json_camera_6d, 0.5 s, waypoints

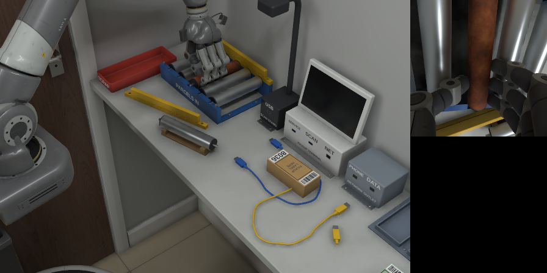R 0 -182 1583, 11 86 49, 62 32 -71, 27, tips 0 -25 175, 30 24 177, 0 24 178, -30 24 177. Camera 978, -2 -75 -66
{"arm": {"position": [0.000, -0.182, 1.583], "rotation": [0.773, -0.389, 0.501, 0.624, 0.325, -0.710], "gripper": 0.027, "thumb": [0.000, -0.025, 0.175], "index": [0.030, 0.024, 0.177], "middle": [0.000, 0.024, 0.178], "ring": [-0.030, 0.024, 0.177]}}

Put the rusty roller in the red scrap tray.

{"arm": {"position": [-0.002, -0.193, 1.578], "rotation": [0.800, -0.295, 0.523, 0.598, 0.466, -0.652], "gripper": 0.012, "thumb": [0.000, 0.007, 0.159], "index": [0.030, 0.008, 0.171], "middle": [0.000, 0.006, 0.172], "ring": [-0.030, 0.006, 0.172]}}
